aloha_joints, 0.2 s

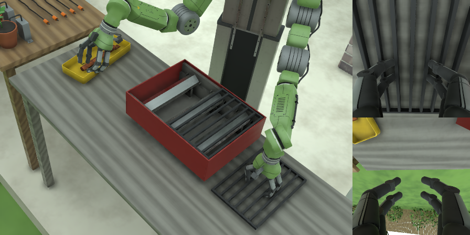R joints 36 -17 40 99 144 111 44, 452 -471 231, 41 -31 -86, 47 88 -9, 42, tips 19 -29 146, 18 29 146, -18 29 146, -18 -28 146. L joints 7 3 42 36 151 96 -151, 526 253 15, 0 0 -100, -41 -91 0, 67, tips 19 42 146, 18 -41 146, -18 -41 146, -18 42 146. Torso joints 810. Base. Camera 1490 209 1263, -66 -20 -73, -38 92 8
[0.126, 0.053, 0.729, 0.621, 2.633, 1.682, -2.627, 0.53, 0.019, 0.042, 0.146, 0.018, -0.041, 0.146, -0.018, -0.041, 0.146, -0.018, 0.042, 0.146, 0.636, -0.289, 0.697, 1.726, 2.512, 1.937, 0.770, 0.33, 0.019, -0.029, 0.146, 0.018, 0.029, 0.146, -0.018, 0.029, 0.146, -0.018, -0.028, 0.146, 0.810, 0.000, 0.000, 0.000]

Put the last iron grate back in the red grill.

[0.125, -0.014, 0.839, 0.667, 2.583, 1.794, -2.676, 0.41, 0.018, 0.007, 0.136, 0.018, 0.011, 0.127, -0.018, 0.010, 0.126, -0.018, -0.009, 0.128, 0.642, -0.293, 0.697, 1.731, 2.516, 1.937, 0.766, 0.34, 0.019, -0.029, 0.146, 0.018, 0.030, 0.146, -0.018, 0.030, 0.146, -0.018, -0.029, 0.146, 0.811, 0.000, 0.000, 0.000]
